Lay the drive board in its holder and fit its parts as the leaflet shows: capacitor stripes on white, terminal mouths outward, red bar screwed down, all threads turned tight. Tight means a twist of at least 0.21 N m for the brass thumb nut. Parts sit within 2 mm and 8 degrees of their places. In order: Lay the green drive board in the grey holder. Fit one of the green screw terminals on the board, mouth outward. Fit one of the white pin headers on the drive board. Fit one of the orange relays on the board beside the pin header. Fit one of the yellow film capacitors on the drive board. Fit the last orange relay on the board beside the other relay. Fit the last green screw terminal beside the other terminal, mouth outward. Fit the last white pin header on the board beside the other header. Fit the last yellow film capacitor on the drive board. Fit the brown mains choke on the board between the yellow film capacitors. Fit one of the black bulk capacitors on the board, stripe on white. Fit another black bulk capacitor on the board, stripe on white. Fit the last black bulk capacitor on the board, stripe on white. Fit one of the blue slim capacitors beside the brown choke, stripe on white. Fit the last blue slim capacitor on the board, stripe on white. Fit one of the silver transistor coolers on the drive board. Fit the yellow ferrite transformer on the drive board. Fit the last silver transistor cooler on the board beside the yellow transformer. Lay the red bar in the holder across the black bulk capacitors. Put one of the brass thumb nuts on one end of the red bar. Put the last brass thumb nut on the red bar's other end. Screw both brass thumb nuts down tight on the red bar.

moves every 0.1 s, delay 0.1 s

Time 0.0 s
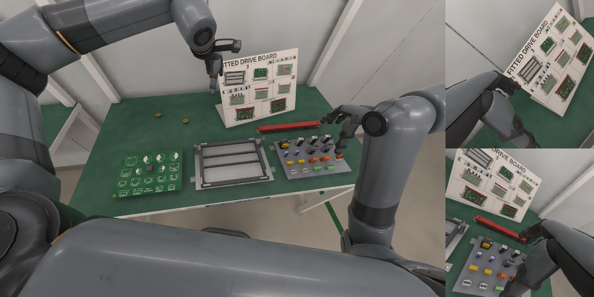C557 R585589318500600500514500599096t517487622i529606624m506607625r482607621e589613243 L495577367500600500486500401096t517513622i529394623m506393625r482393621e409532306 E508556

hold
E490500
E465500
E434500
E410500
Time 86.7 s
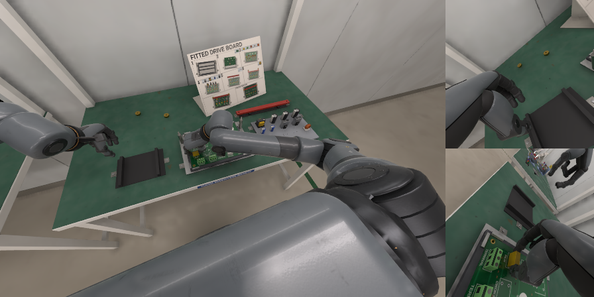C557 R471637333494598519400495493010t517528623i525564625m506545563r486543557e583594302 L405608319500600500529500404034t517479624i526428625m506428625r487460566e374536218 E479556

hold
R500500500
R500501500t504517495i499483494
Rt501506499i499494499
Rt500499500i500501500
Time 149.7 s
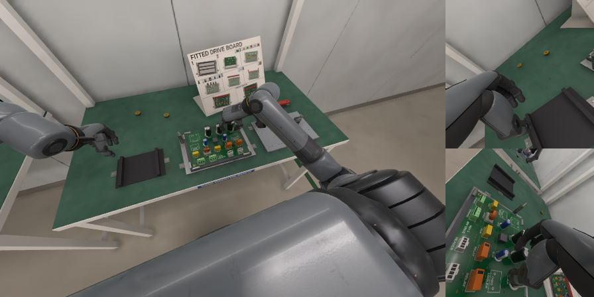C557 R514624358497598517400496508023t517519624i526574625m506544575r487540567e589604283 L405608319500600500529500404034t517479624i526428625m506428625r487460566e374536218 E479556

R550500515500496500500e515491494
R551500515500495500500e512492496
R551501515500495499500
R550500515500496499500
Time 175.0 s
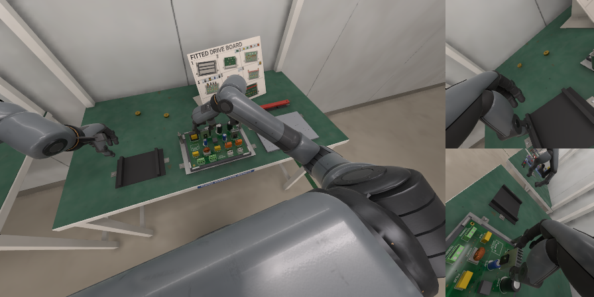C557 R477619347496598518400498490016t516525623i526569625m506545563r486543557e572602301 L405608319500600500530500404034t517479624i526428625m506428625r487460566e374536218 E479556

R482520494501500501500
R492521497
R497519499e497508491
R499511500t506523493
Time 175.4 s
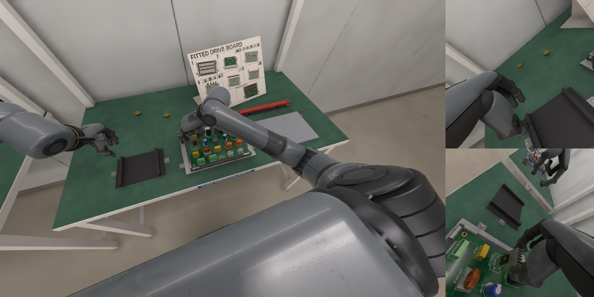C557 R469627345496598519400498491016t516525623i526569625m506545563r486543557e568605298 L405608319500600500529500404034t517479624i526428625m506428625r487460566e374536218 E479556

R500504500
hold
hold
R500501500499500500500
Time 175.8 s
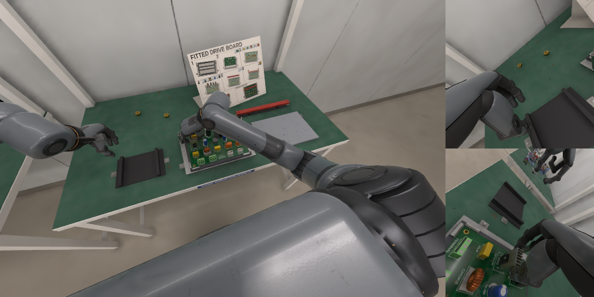C557 R469630345496598519400497491016t517525623i526569625m506545563r486543557e569606298 L405608319500600500529500404034t517479624i526428625m506428625r487460566e374536218 E479556

R500503500
R499503501499500500500
R499502501
R499502501
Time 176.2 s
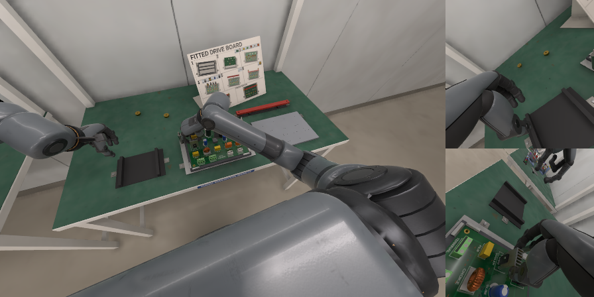C557 R469631345496598517400497491016t517525623i526569625m506545563r486543557e568606298 L405608319500600500529500404034t517479624i526428625m506428625r487460566e374536218 E479556

R499502500
R500502500
R500502500
R500502500
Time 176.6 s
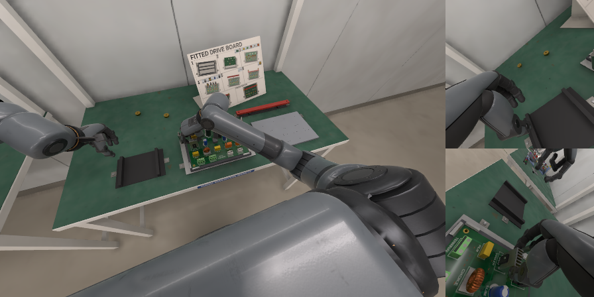C557 R469632345496598517400497491016t517525623i526569625m506545563r486543557e568606298 L405608319500600500529500404034t517479624i526428625m506428625r487460566e374536218 E479556

hold
hold
hold
R500500499
R500501499t503518495i498482494
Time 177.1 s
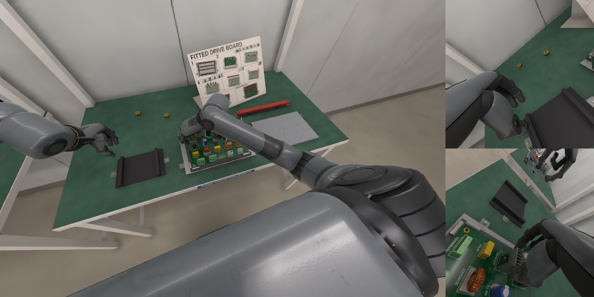C557 R469632345496598517400497491016t517525623i526569625m506545563r486543557e568606298 L405608319500600500529500404034t517479624i526428625m506428625r487460566e374536218 E479556

R500501500t501506499i499494499
Rt500499500i500501500
Ri500501500
Rt500499500i500502500
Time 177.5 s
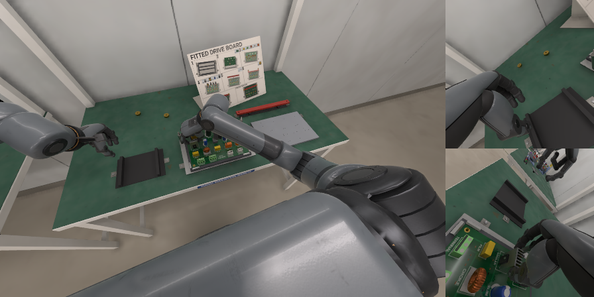C557 R469633345496598517400497491019t516523623i526571625m506545563r486543557e568606297 L405608319500600500529500404034t517479624i526428625m506428625r487460566e374536218 E479556

Rt500498500i500502500
Rt500497500i500502500
Rt501497500
R501499500m500499504r500499504
R501493500m500499507r500498506
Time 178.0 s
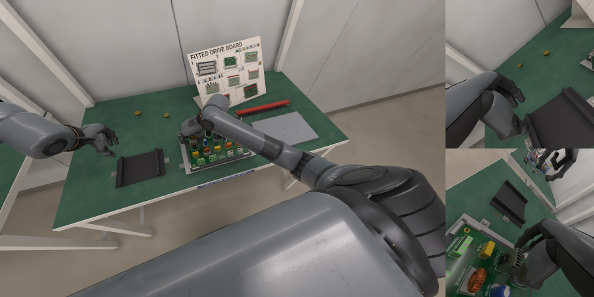C557 R469632345496598517400497491023t517520623i526573625m506544564r487542557e568606298 L405608319500600500529500404034t517479624i526428625m506428625r487460566e374536218 E479556

R500486500t500499500m500499507r500498507
R500479499m500500506r500499505
R500476499m500500505r500500504
R500479500
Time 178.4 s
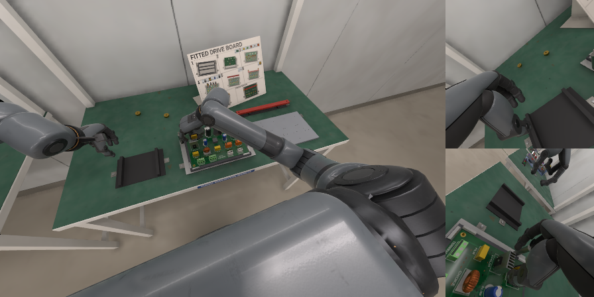C557 R469624345496598517400497491023t517519623i526574625m506543573r487540565e567604300 L405608319500600500529500404034t517479624i526428625m506428625r487460566e374536218 E479556

R500485500
R500493500r500500501
R500498500
hold
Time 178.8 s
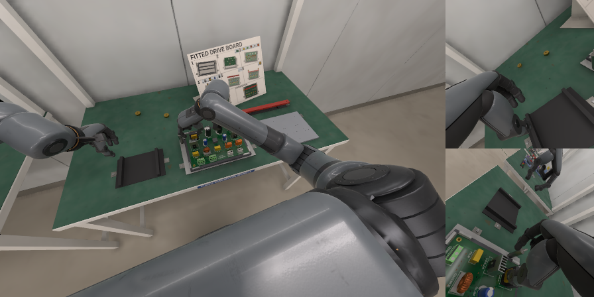C557 R469620345496598517400497491023t517519623i526574625m506543575r487540567e567603302 L405608319500600500529500404034t517479624i526428625m506428625r487460566e374536218 E479556

hold
Rt500499500i500502500m500500501
Rt499492502i501510502m500501512
Rt499481501i502521501m500510531
Rt500476499i502524499m500539545
Rt501477497i502521497m500560535
Rm500544516
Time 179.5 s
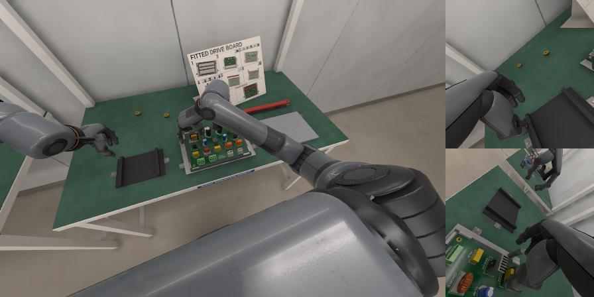C557 R469620345496598517400497491067t517498624i528597626m506566617r487540567e567603302 L405608319500600500529500404034t517479624i526428625m506428625r487460566e374536218 E479556

Rm500525501
Rm500511499
hold
R504497503500501500500t500505501i499495501m500491500
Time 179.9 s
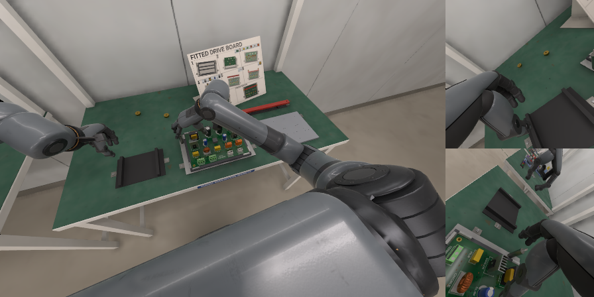C557 R469620345496598517400497491096t517487622i529606624m506605624r487540567e567603302 L405608319500600500529500404034t517479624i526428625m506428625r487460566e374536218 E479556

R510494508499504500500t500510501i499489501m500487500
R521494516499509501500t500512501i499489500m500487500
R534497525498515501500t499513501i499488500m500489501
R544499532497519501500t499514500i499488500m500488500
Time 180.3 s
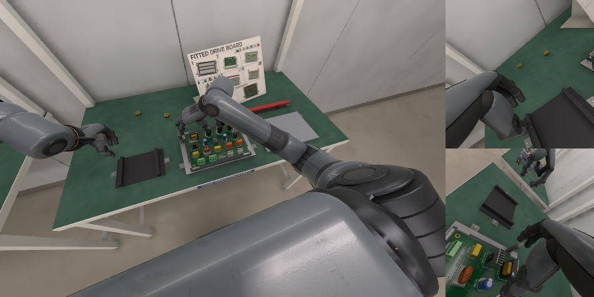C557 R476618350497599516400496501078t517499623i528594624m506592624r487540567e572602300 L405608319500600500529500404034t517479624i526428625m506428625r487460566e374536218 E479556

R548500535497521501500t500513500i499487500m500488500
R548500536498521501500t500511500i499488500m500488500
R548500536498521501500t500511500i499494500m500495500e514500490
R548500536497521501500t500503500i500495500m500495500
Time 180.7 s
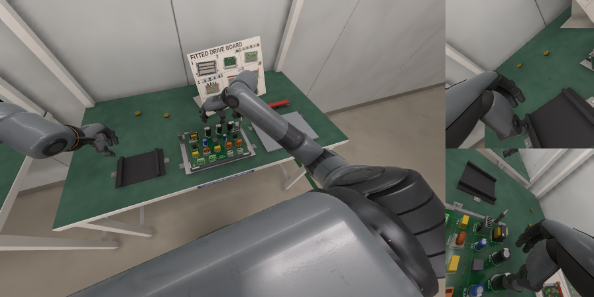C557 R497618366499599513406495532047t517514624i526578625m506577625r487540567e580602295 L404608319500600500529500404034t517479624i526428625m506428625r487460566e374536218 E479556

R548500536497521501500t500502500i500496500
R549500536498521501500t500499500i500499500m500499500
R549500536498521501500t501508499i500497499m500497499r500500499
R548500536498521501500t500502500i500499500m500499500r500499500
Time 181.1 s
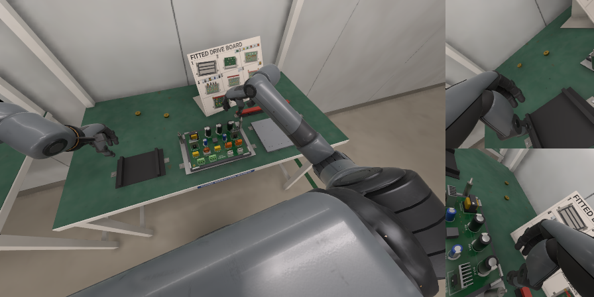C557 R519618381500600508421495561041t517517624i526575625m506574625r487540567e584600294 L404608319500600500529500404034t517479624i526428625m506428625r487460566e374536218 E479556

R548499536498521500500t500504500i500498500m500498500r500500499
R548500536497521500500t500499500i500500501m500501500r500500501
R548500536497521501500m500501500
R546502535498522501500t500499500
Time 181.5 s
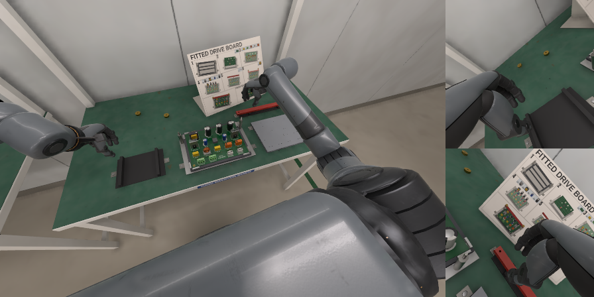C557 R540618397501600503445498583036t517521623i526573625m506573624r487540567e585596298 L405608319500600500529500404034t517479624i526428625m506428625r487460566e374536218 E479556

R544507533498522500500
R534517526499517500500
R520529516500508500500
R509533507
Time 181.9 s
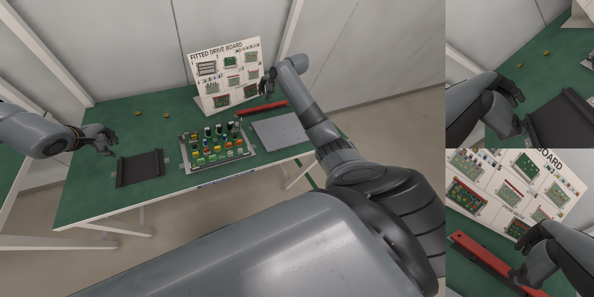C557 R558624409500600500470500595037t517520623i526573625m506574624r487540567e583595302 L405608319500600500529500404034t517479624i526428625m506428625r487460566e374536218 E479556

R502528503
R500519500
R499508499
hold
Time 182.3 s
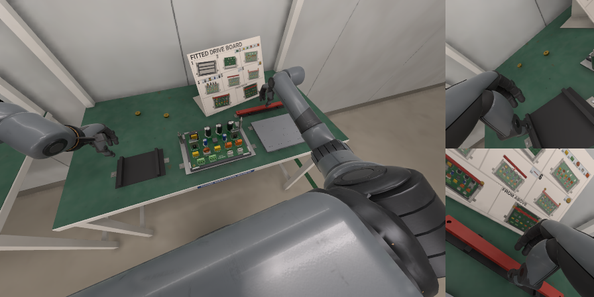C557 R559634411500600500470500596037t517520623i526573625m506574624r487540567e582596301 L405608319500600500529500404034t517479624i526428625m506428625r487460566e374536218 E479556

R499500500
hold
R501504502
R502511504500499500500
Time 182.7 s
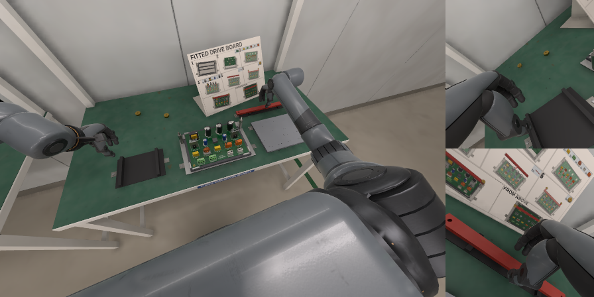C557 R559634411500600500470500595037t517520623i526573625m506574624r487540567e581596301 L405608319500600500529500404034t517479624i526428625m506428625r487460566e374536218 E479556

R502516504
R501516502
R500512501
hold
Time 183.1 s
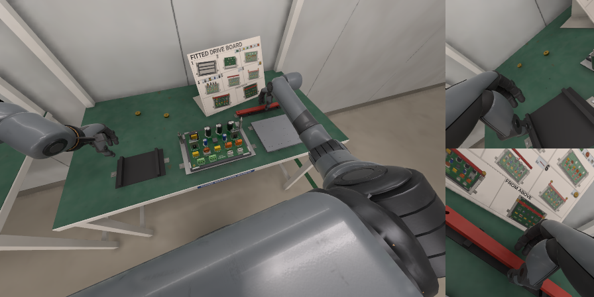C557 R560641412500600500469500595037t517520623i526573625m506574624r487540567e580597301 L405608319500600500529500404034t517479624i526428625m506428625r487460566e374536218 E479556

hold
hold
Rt500505500i499493499m500495500
Rt500511500i499487499m500489500
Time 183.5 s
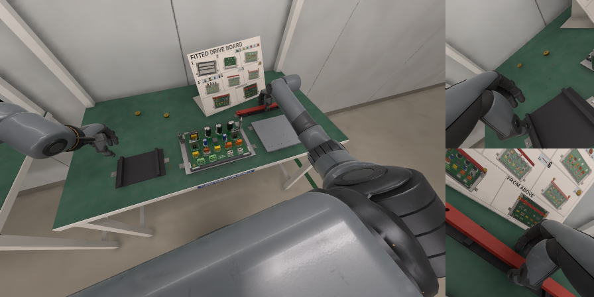C557 R560642412500600500469500595035t517521623i526572625m506573624r487540567e579597301 L405608319500600500529500404034t517479624i526428625m506428625r487460566e374536218 E479556

Rt500512500i499488500m500488500
Rt500509500i500495500m500495500
Rt500500499i500499500
Rt501512496i499493497m500494497r500500498
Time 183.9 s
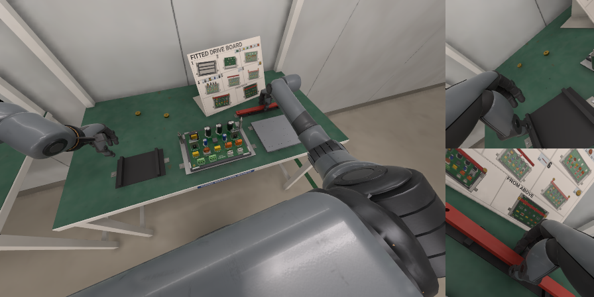C557 R560641412500600500469500595021t517527624i525564625m506565625r487540567e580597301 L405608319500600500529500404034t517479624i526428625m506428625r487460566e374536218 E479556

Rt503524492i499487496m500488495r500500497
Rt504532487i499483493m500485493r500500497
Rt504532487r500500497
Rt504532487i499482494m500485493r500500497
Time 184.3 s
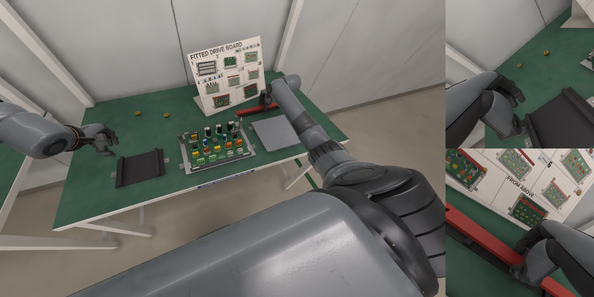C557 R560642412500600500469500595018t517529623i525563624m506563624r487540564e579597301 L405608319500600500529500404034t517479624i526428625m506428625r487460566e374536218 E479556

Rr500500497
Rr500500497
hold
R500494500t504529489i499483494m500486494r500501497
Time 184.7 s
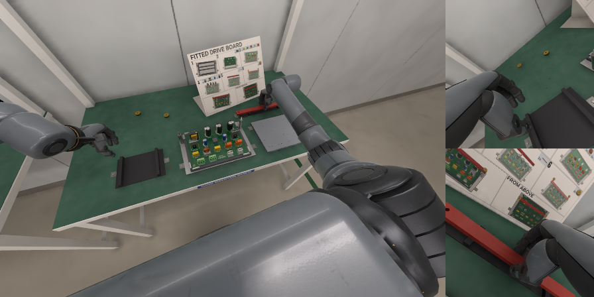C557 R560642412500600500469500595018t517529623i525563625m506563624r487540560e579597301 L405608319500600500529500404034t517479624i526428625m506428625r487460566e374536218 E479556

R500483499t504528489i499484494
R499470498t504527490m500487494r500501498
R496461496i499485494r500501498
R487463491t503526491i499485495m500487495
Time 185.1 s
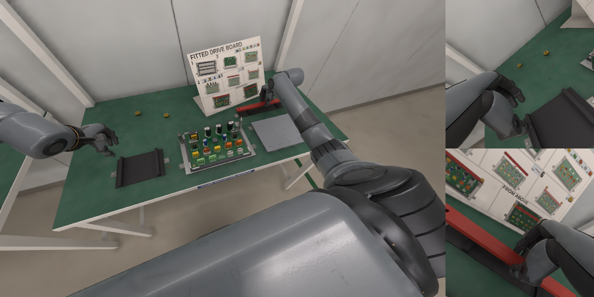C557 R559633411500600500469500595018t517529623i525563625m506563624r487541558e581596301 L404608319500600500529500404034t517479624i526428625m506428625r487460566e374536218 E479556

R473473482
R464484475
R459492471
R456497470m500488495r500501500
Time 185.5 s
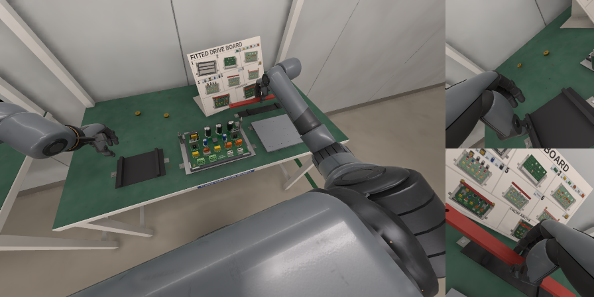C557 R544622401500600501470500595018t516528623i525563625m506563625r487542556e582599298 L405608319500600500529500404034t517479624i526428625m506428625r487460566e374536218 E479556

R456499470499499500500t504525491i499486495
R456499470
R457499470
R457498470
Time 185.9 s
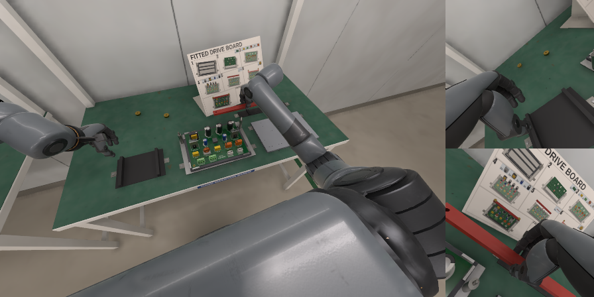C557 R525622388500600500469500595018t517528623i525563625m506563625r486543556e577604294 L405608319500600500529500404034t517479624i526428625m506428625r487460566e374536218 E479556

R456498470500499500500
R456498470
R456498470
R457498470
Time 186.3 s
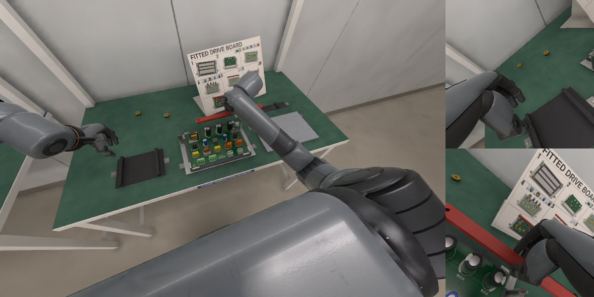C557 R505621375500600500468500595018t517528623i525563625m506563625r486543556e570608293 L405608319500600500529500404034t517479624i526428625m506428625r487460566e374536218 E479556

R458498471
R464499475
R474501482
R486502490
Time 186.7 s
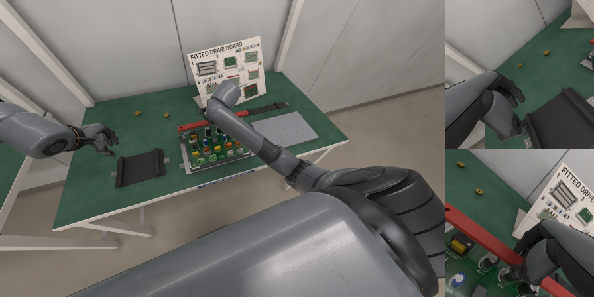C557 R490621364501600500468500595018t517528623i525563625m506563625r486543556e563611292 L405608319500600500529500404034t517479624i526428625m506428625r487460566e374536218 E479556

R495502496
hold
hold
hold
R501501501500500501500
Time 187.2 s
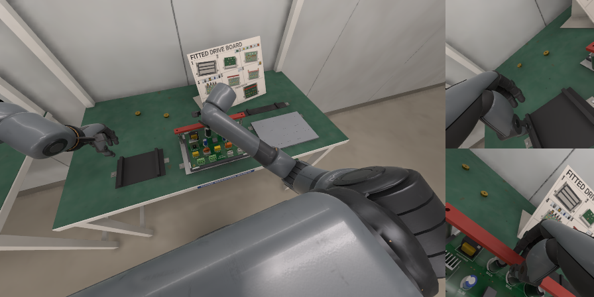C557 R488622363500600500468500595018t517528623i525563625m506563625r486543556e562611292 L405608319500600500529500404034t517479624i526428625m506428625r487460566e374536218 E479556

R502502502
R502502501499500501500
R500501500
R499502500
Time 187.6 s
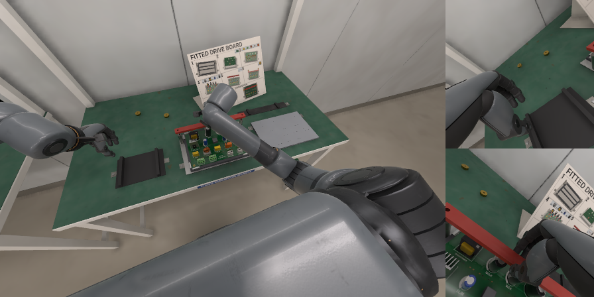C557 R489623364499600499468500595018t517528623i525563625m506563625r486543556e562611292 L405608319500600500529500404034t517479624i526428625m506428625r487460566e374536218 E479556

R500502500
R500503500
R500503500
R500502499
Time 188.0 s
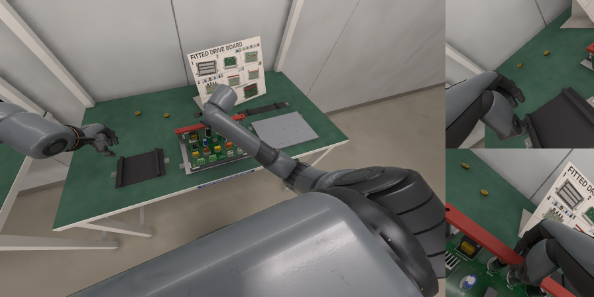C557 R488624364499600499468500595018t517528623i525563625m506563625r486543556e562612291 L405608319500600500529500404034t517479624i526428625m506428625r487460566e374536218 E479556

hold
hold
R500499500
R500500500
R500503500
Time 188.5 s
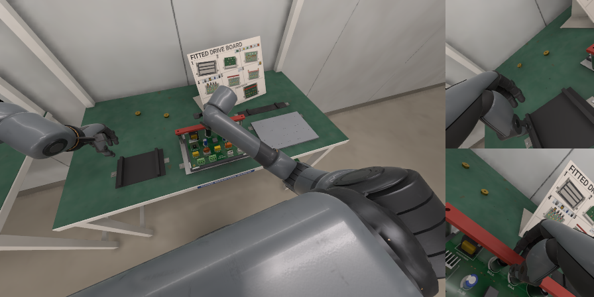C557 R488625364499600499468500595018t517528623i525563625m506563625r486543556e563612291 L405608319500600500529500404034t517479624i526428625m506428625r487460566e374536218 E479556

R500507500
R500507500
R501506500t502519494i499489496m500491496
R501504500t500507499i500496499m500497499
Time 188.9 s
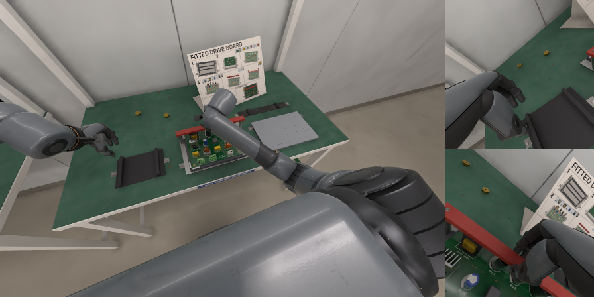C557 R488628364499600499468500595018t517528623i525563625m506563625r486543556e563612290 L405608319500600500529500404034t517479624i526428625m506428625r487460566e374536218 E479556

Rt500499500i500501500m500501500
Rt500499500
Rt500499500i500502500m500502500
Rt500498500i500502500m500502500
Rt500495500i501507500m500506500r500499502
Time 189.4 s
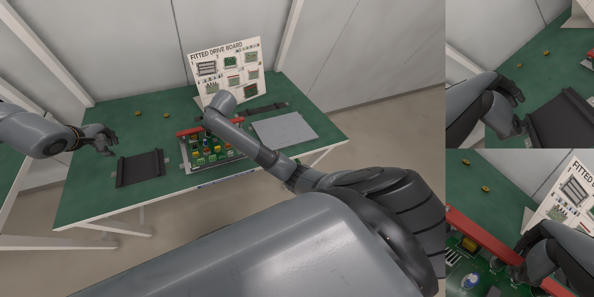C557 R488628364499600499468500595023t517525624i525565625m506565625r486543556e563612290 L405608319500600500529500404034t517479624i526428625m506428625r487460566e374536218 E479556

Rt500493500i501509500m500508500r500499505
Rt500496500i501506500r500499505
Rr500499505
Rr500499505
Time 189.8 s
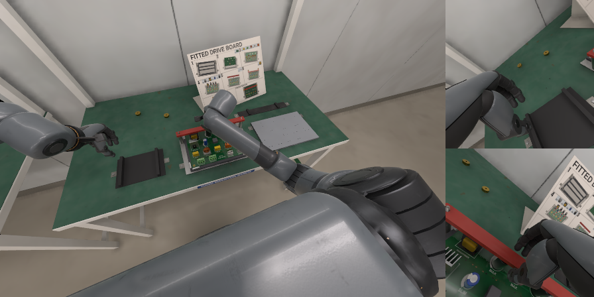C557 R488628364499600499468500595037t517520624i526573625m506573625r487542561e563612290 L405608319500600500529500404034t517479624i526428625m506428625r487460566e374536218 E479556

Rr500499504
R500498500r500499503
R500491500
R500481499
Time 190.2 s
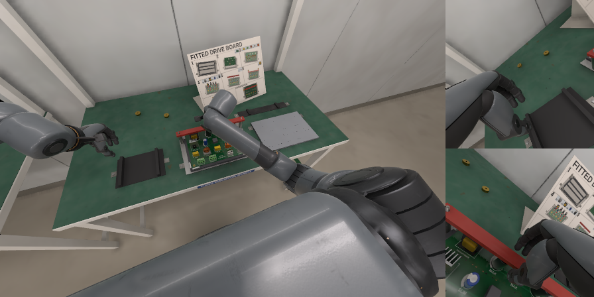C557 R488627364499600499468500595037t517520624i526573625m506573625r487540566e563612290 L405608319500600500529500404034t517479624i526428625m506428625r487460566e374536218 E479556

R500472499
R500466500
R500470500
R500479500
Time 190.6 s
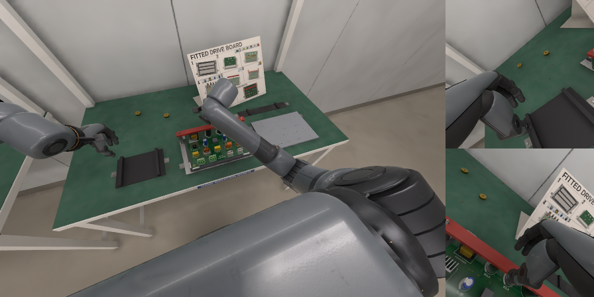C557 R488615364499600500468500595037t517520624i526573625m506573625r487540566e560610295 L405608319500600500529500404034t517479624i526428625m506428625r487460566e374536218 E479556

R500490500
hold
hold
B501500500
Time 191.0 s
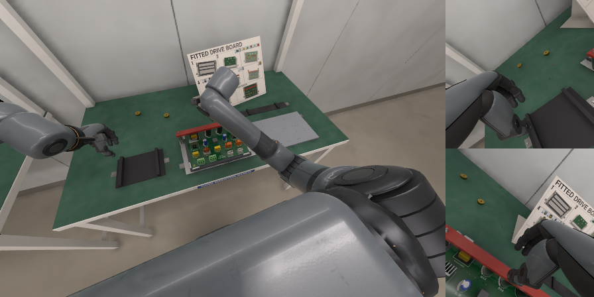C557 R488611364499600499468500595037t517520624i526573625m506573625r487540566e559609296 L405608319500600500529500404034t517479624i526428625m506428625r487460566e374536218 E479556

B509500499
B524500499
B539500500
B548500501
